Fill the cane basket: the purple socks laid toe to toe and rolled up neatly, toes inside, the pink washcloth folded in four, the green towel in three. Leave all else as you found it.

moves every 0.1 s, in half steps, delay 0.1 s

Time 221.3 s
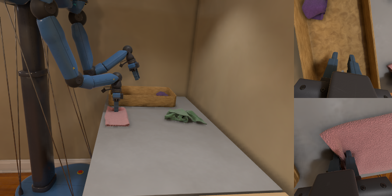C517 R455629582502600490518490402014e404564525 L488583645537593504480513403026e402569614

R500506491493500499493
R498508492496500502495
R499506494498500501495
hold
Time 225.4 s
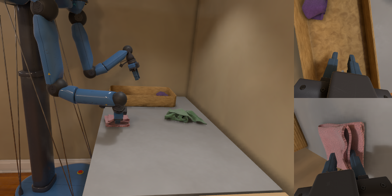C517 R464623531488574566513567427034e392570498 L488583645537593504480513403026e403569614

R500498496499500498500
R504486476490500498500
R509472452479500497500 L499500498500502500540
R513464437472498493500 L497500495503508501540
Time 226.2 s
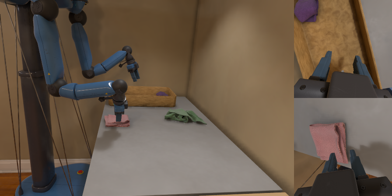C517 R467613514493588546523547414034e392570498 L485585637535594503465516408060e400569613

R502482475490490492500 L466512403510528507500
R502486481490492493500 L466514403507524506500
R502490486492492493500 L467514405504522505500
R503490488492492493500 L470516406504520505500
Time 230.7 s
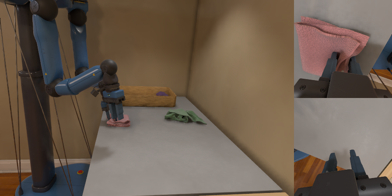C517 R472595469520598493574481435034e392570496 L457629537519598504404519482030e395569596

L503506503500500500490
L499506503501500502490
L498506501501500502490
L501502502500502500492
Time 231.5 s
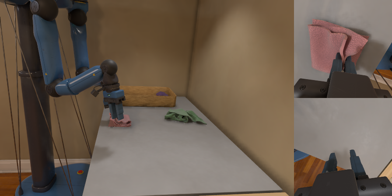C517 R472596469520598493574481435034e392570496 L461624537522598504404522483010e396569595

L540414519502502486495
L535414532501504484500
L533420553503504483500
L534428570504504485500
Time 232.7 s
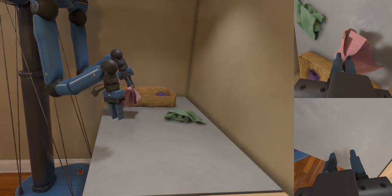C517 R473596469520598493574481435034e392570496 L482584570545589505412546490009e395570602

L499500498
hold
L500498500501500497500
hold
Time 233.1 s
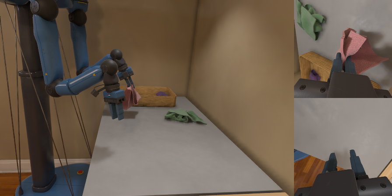C517 R473596469520598493574481435034e392570496 L482584570546589505412546491009e394570602

hold
hold
hold
hold
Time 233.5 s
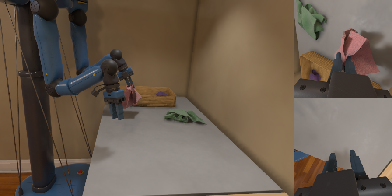C517 R473596469520598493574481435034e392570496 L483584570546588505412547491009e394570602

hold
hold
hold
hold
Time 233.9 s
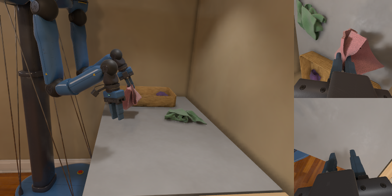C517 R473596469520598493574481435034e392570496 L483584570546588505412547491009e394570602

hold
hold
hold
hold
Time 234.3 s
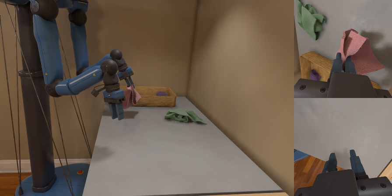C517 R473596469520598493574481435034e392570496 L483584570546588505412547491009e394570602

hold
hold
hold
hold
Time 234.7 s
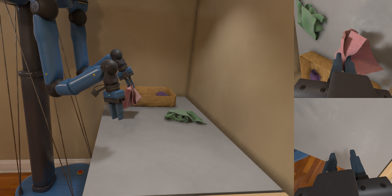C517 R473596469520598493574481435034e392570496 L483584570546588505412547491009e394570602

hold
hold
hold
hold
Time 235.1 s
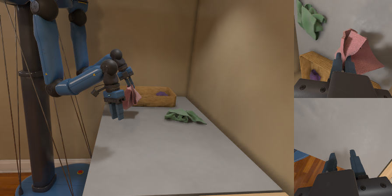C517 R473596469520598493574481435034e392570496 L483584570546588505412547491009e394570602

hold
hold
hold
L507490510487492491500
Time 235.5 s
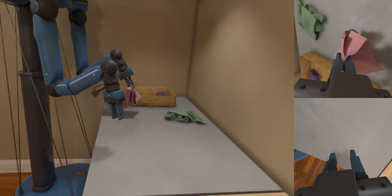C517 R473596469520598493574481435034e392570496 L483584570546588505412547491009e394570602

L514480520473484484500
L518476525467480480500
L518476525468478479500
L518474525468478479500
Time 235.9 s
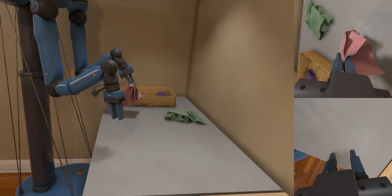C517 R473596469520598494574481435034e392570496 L485581573554584496418551475009e390570605

L518474525467478480500
L518476525467478482500
L518474525467480482500
L517474527467480482500
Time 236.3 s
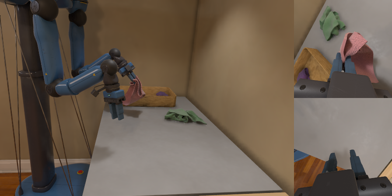C517 R473596469520598494574481435034e392570496 L489576578565575487430553453009e383570608

L516476526470480483500
L509484516482486489500
hold
hold
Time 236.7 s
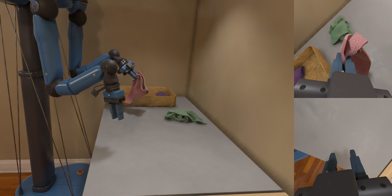C517 R473596469520598493574481435034e392570496 L492571584576562481444548432009e377570608

hold
L500500500498498501500
hold
hold
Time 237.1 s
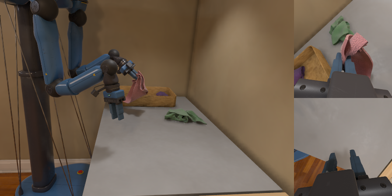C517 R473596469520598493574481435034e392570496 L492571583576562481445548432009e377570609

hold
hold
hold
hold
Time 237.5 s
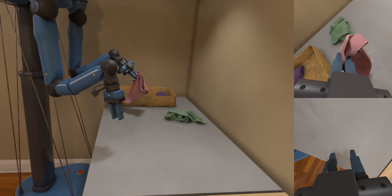C517 R473596469520598493574481435034e392570496 L492571584576562481445547432009e377570609

hold
hold
hold
hold
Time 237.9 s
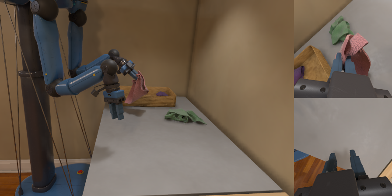C517 R473596469520598493574481435034e392570496 L492571584576562481445547432009e377570608

hold
hold
hold
hold
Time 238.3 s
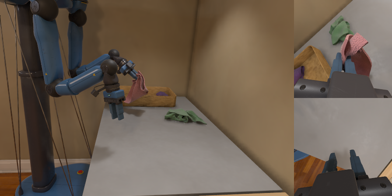C517 R473596469520598493574481435034e392570496 L492571583576562481445547432009e377570608

hold
hold
hold
hold
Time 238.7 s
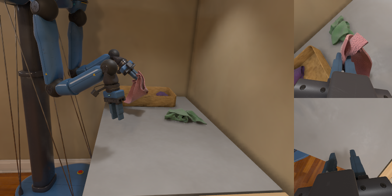C517 R473596469520598493574481435034e392570496 L492571584576562481445547432009e377570608

hold
hold
hold
L517488532509484516500
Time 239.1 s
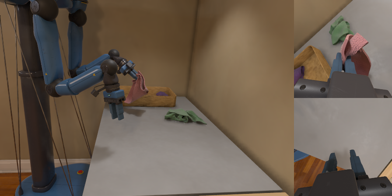C517 R473596469520598493574481435034e392570496 L492571584576562481445547432009e377570608

L534478564520470533500
L542478577526464541500
L545484578525466539500
L550490580517474527500
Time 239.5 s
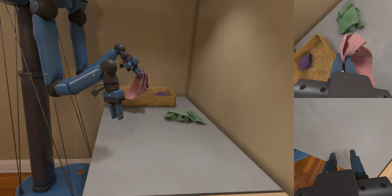C517 R472596469520598493574481435034e392570496 L498568594564577501447546429009e397570605

L557496582509484516500
L562498582505492506500
L565500578503494503500
L568502576503496501500
